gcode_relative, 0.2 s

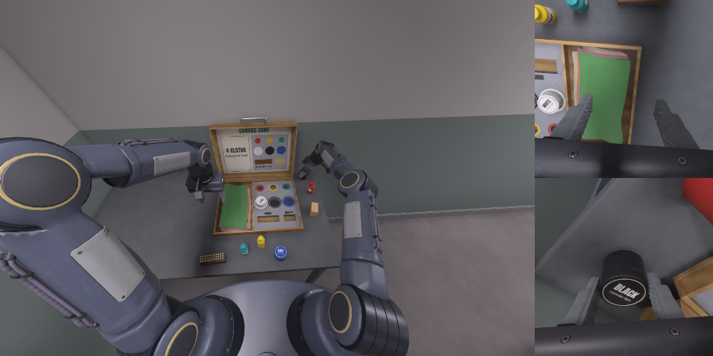R 729 -242 36, 21 27 -94, -79 61 0, 50. L 436 180 233, 1 1 -100, 0 100 1, 69. Base. Head -3 49. Camera 52 -4 781, 66 -3 -75, -5 -100 0

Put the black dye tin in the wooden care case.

T1 G91 G1 X-0.7 Y-1.0 Z8.9 A0.0 B0.0 C0.0 S44.7
